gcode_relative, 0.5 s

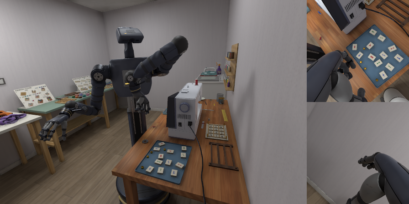R 449 -410 267, 52 -11 -85, 83 -17 53, 96, tips 15 -12 123, 21 106 124, 4 106 125, -13 107 122, -28 104 102. L 381 47 320, 48 -16 -86, 64 -60 47, 32, tips 16 -14 108, 16 -79 109, 6 -44 74, -10 -40 66, -21 -39 60. Base. Camera 1184 30 644, -95 10 -30, 13 99 -7

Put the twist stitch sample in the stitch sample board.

T2 G91 G1 X7.8 Y86.9 Z-51.3 A0.5 B13.4 C8.5 S32.0
